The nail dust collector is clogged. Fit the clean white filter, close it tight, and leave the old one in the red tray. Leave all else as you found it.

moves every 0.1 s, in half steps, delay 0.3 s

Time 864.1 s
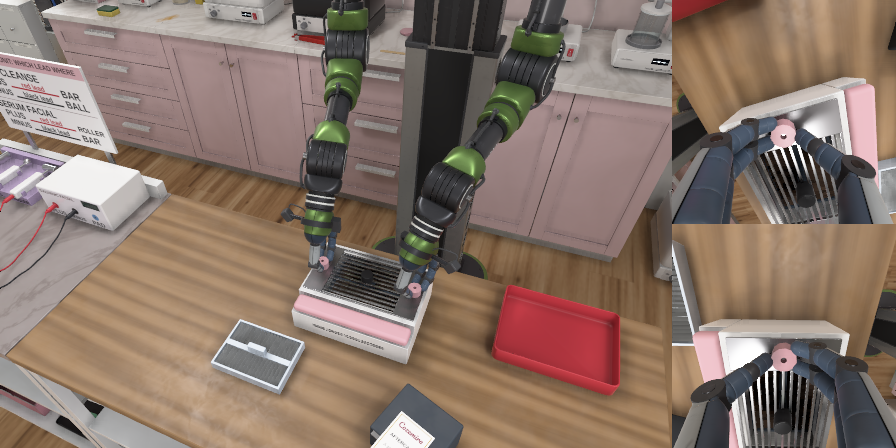C544 R485698426500600500531500595020t500479645i512516647m488516646e504622526 L534698404500600500427500431020t500521645i512484647m488483647e598622484

R500496500499632502500t500496500i500507500m500506500 L498494501499632502500t500504500i500494500m500494500
R499494498499640502500t500496500m500505500 L498494501499640502500t500504500
R499494498497644503500t500499500 L498494499499644504500t500501500i500497500
R499496496499644502500t500501500 L498496499501644504500
R499496498501644504500 L498496499502644501500m500499500
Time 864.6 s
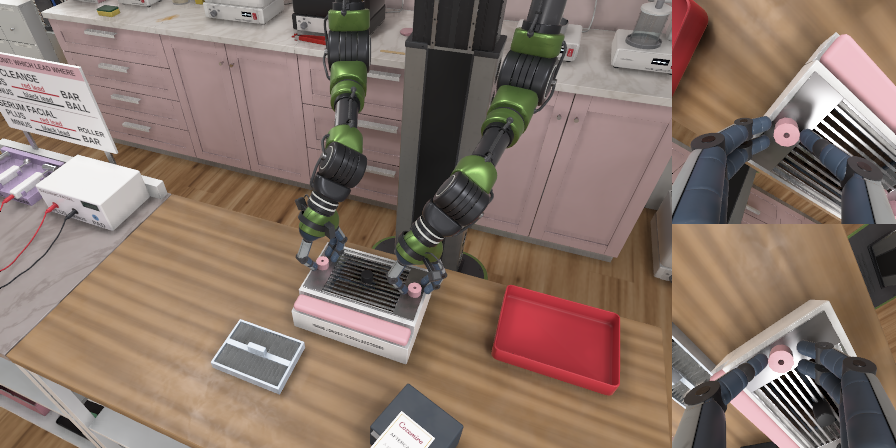C544 R486698426501600501584498554032t500473645i512523646m488522646e505621520 L534698405501600500400501492032t500526645i512477646m488477646e596621479

R498496501501644502500 L498496499502644501500
R499496502502646501500 L498496501502646499500
R499496502502646501500 L501496502502646499500
R501496502502646499500 L499494504501646498500
R501494504502644499500 L501494504501644498500
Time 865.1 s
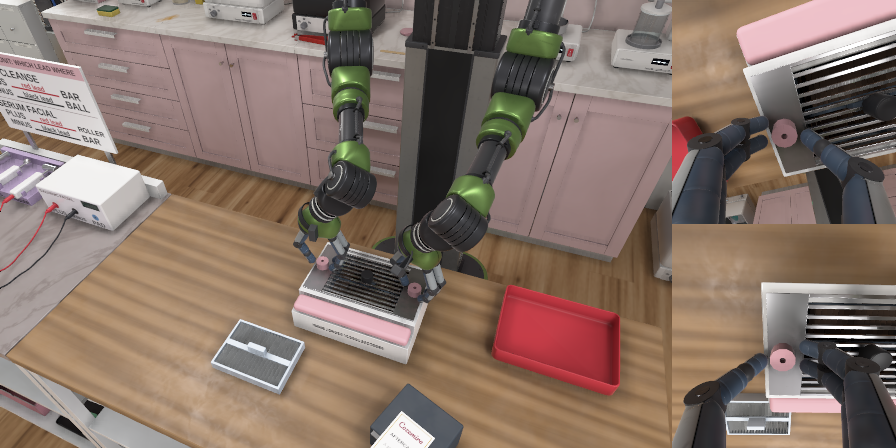C544 R486698426500600499596499470034t500473645i512525646m488524646e506615503 L534698404500600499430501571035t500527645i512475646m488475646e588615464

R499496504502644499500 L501494504501644498500
R499496504501644498500 L501496504501644498500
R499496504501644498500 L501496504499644498500
R499496504501646498500 L501496504499646498500
R501496504499646498500 L501496504499646498500
